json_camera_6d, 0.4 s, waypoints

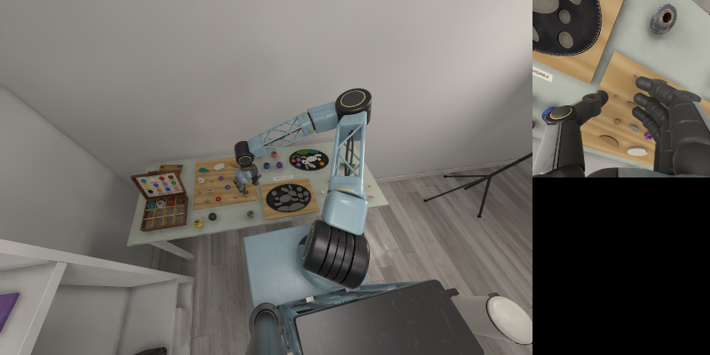R -101 43 1025, -1 55 84, -83 46 -30, 44, tips 0 -35 176, 30 32 178, 0 32 179, -30 32 178. Base. Head -12 57. Camera 986, 0 -54 -84
{"arm": {"position": [-0.101, 0.043, 1.025], "rotation": [0.551, 0.701, -0.452, -0.834, 0.460, -0.304], "gripper": 0.044, "thumb": [0.000, -0.035, 0.176], "index": [0.030, 0.032, 0.178], "middle": [0.000, 0.032, 0.179], "ring": [-0.030, 0.032, 0.178]}, "base": [0.000, 0.000, 0.000], "head": [-0.205, 0.998]}

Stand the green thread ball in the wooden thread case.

{"arm": {"position": [0.050, 0.019, 1.042], "rotation": [0.522, 0.716, -0.464, -0.853, 0.437, -0.286], "gripper": 0.044, "thumb": [0.000, -0.034, 0.176], "index": [0.030, 0.032, 0.178], "middle": [0.000, 0.032, 0.179], "ring": [-0.030, 0.033, 0.179]}, "base": [0.000, 0.000, 0.000], "head": [-0.204, 0.998]}
